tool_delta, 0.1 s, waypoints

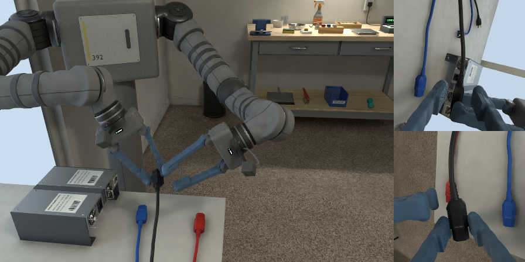R -108 430 630, 49 87 -4, -87 47 -15, 25. L -58 416 597, -87 47 -15, -47 -88 -7, 35. Camera 578, -1 45 89, 100 2 0

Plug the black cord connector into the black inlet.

R500500500499500501475 L490501537500501501500
